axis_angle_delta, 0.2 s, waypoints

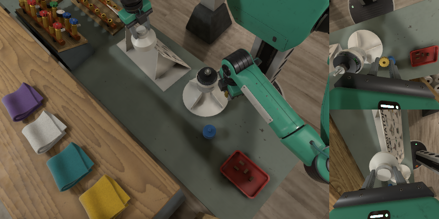R 446 -312 362, -1 1 -100, -100 8 1, 51. L 363 70 232, -1 0 -100, 41 91 0, 28. Camera 757 266 1076, -19 -35 -92, -72 68 -11

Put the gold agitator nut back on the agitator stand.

right position: 0.0 0.0 0.0; rotation: -0.67 -0.28 0.68 0.1; gripper: 4.1
left position: -0.3 -3.0 3.6; rotation: 0.03 0.00 1.00 22.0; gripper: 0.0
